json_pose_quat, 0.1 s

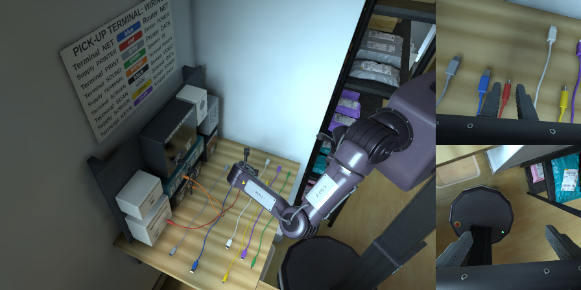R 263 -20 109, 2 -17 -99, 35 -92 16, 110. L 458 303 42, 40 -41 -82, -71 -70 0, 22. Base. Camera -182 835 1110, 59 -35 -73, -51 -86 0
{"right": {"position": [0.263, -0.020, 0.109], "rotation": [0.084, 0.980, 0.180, -0.005], "gripper": 0.110}, "left": {"position": [0.458, 0.303, 0.042], "rotation": [0.117, 0.879, -0.368, 0.279], "gripper": 0.022}, "base": [0.000, 0.000, 0.000]}

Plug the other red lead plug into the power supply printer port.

{"left": {"position": [0.459, 0.304, 0.039]}}
